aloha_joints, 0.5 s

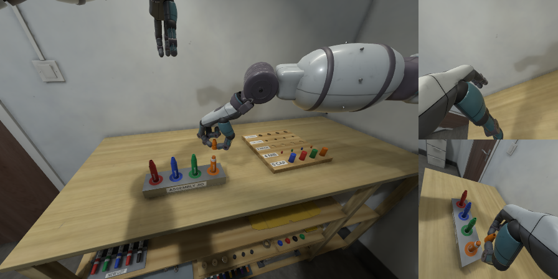R joints -11 111 56 127 93 -52 23, 628 -226 979, -1 0 -100, 81 59 -1, 7, tips 24 37 133, 27 73 135, 9 56 78. L joints 148 6 -71 69 70 -100 58, 819 -143 1276, 0 0 -100, -100 0 0, 119, tips 22 14 152, 30 -130 154, 6 -130 154. Torso joints 289. Base. Camera 257 -37 1262, 78 -36 -52, -41 -91 0
[2.581, 0.110, -1.234, 1.200, 1.215, -1.753, 1.014, 1.00, 0.022, 0.014, 0.152, 0.030, -0.130, 0.154, 0.006, -0.130, 0.154, -0.200, 1.945, 0.977, 2.218, 1.616, -0.909, 0.394, 0.06, 0.024, 0.037, 0.133, 0.027, 0.073, 0.135, 0.009, 0.056, 0.078, 0.289, 0.000, 0.000, 0.000]

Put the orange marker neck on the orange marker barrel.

[2.581, 0.110, -1.234, 1.200, 1.215, -1.753, 1.014, 1.00, 0.022, 0.014, 0.152, 0.030, -0.130, 0.154, 0.006, -0.130, 0.154, -0.205, 1.940, 0.972, 2.221, 1.608, -0.899, 0.395, 0.00, 0.025, 0.041, 0.131, 0.028, 0.070, 0.134, 0.009, 0.056, 0.078, 0.289, 0.000, 0.000, 0.000]
